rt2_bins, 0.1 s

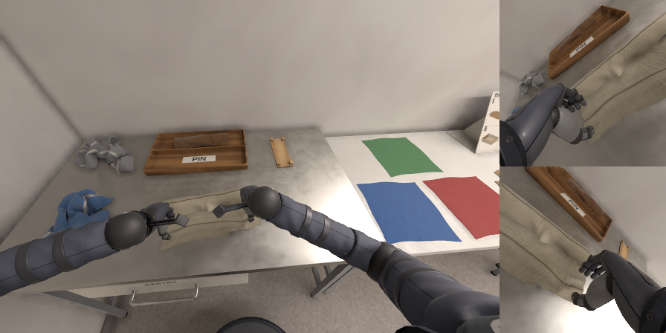R 469 -37 920, -1 0 -100, 99 13 -1, 43, tips 15 18 124, 21 76 125, 4 76 126, -13 77 122, -27 79 109. L 437 214 917, -1 0 -100, -100 -8 1, 44, tips 15 -17 124, 21 -76 126, 4 -76 125, -13 -77 122, -28 -78 109. Base. Head -6 46. Camera 131 -8 1481, 69 -7 -72, -10 -100 0

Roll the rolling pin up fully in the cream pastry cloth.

0 129 128 125 128 128 128 139 128 128 128 128 128 128 128 128 128 128 128 128 128 128 128 128 128 125 128 128 131 140 128 128 128 128 128 128 128 128 128 128 128 128 128 128 128 128 128 128 128 128
